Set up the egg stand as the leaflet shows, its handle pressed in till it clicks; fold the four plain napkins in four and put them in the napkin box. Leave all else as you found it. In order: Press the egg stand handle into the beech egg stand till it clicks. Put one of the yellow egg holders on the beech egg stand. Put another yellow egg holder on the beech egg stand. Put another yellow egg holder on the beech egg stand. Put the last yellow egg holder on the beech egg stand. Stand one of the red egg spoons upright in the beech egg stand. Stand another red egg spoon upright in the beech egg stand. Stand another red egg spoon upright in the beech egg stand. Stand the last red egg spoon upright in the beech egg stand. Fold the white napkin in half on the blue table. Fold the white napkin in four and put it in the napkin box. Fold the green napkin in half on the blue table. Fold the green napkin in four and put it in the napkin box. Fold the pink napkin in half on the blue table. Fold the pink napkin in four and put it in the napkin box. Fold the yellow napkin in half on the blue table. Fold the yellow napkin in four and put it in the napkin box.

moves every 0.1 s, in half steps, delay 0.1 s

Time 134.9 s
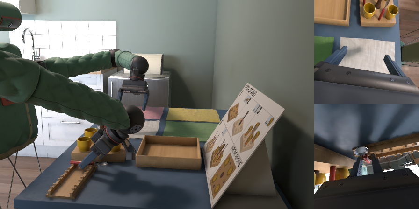C512 R445600470430571507490500401027e399509387 L475578569486582444403500525109e436531717

hold
hold
R497498499500500500492
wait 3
R499498498500500500492
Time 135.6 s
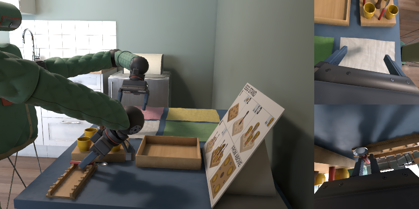C512 R445601470430571507490500401019e399509387 L475578568486582444403500525109e436531717

hold
R497498499500500500495
hold
hold
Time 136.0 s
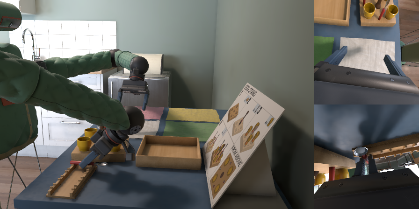C512 R445601470430571507490500401011e399509387 L475578569486582444403500525109e436531717

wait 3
R499490498
R499478498
R496460497499500498500
R495444496e489476501
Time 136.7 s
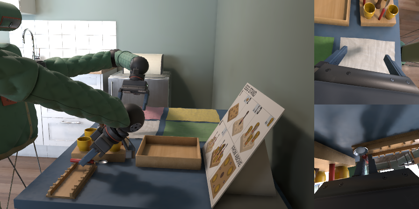C512 R445596470430571507490500401011e398507387 L475578568486582444403500525109e436531717

R497430495500500491500e479468500
R499424494499500485500e470466496
R501424493497498479500e464466492
R501428493497498474500e460468490
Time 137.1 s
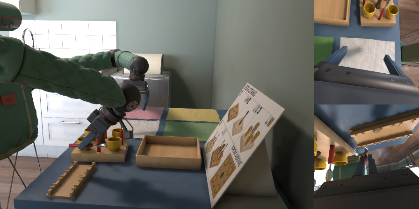C512 R445580468440579506490500400011e389499385 L474578569486582444403500525109e436532717

R501430493498498471500e456468490
R502428492499498469500
R502428495497498470500
R503428494497498470500
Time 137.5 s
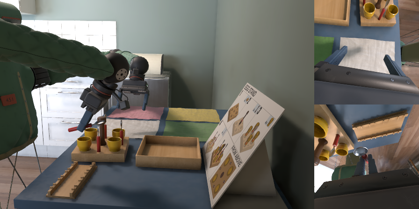C512 R446566467457590504491500400011e377492382 L475578568486582444403500525109e436532717

R502436495497498474500
R501444493499498478500
R502460495499500485500e481486499
R501474497499500489500
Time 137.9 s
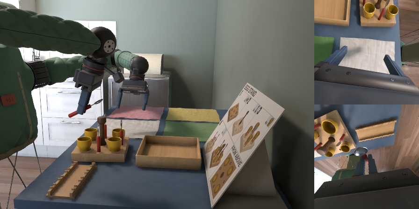C512 R446555466472596502492500400011e369489380 L475578568486582444403500525109e436532717

R497488499
R497494499
hold
hold
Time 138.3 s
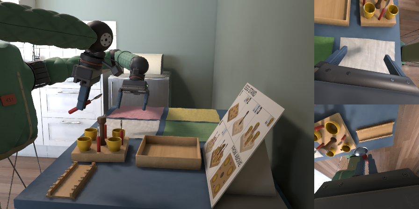C512 R447553466474597502492500400011e368488380 L475578568486582444403500525109e436532717

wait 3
R496500502
hold
R497498499
hold
hold
B500502500
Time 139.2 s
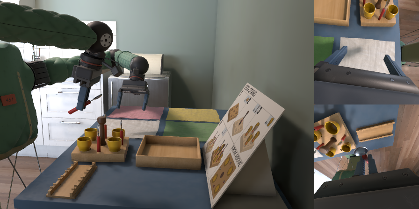C512 R446554466474597502492500400011e368488380 L475578568486582444403500525109e436532717

B499508500
B498516500
B496524499
B495532499
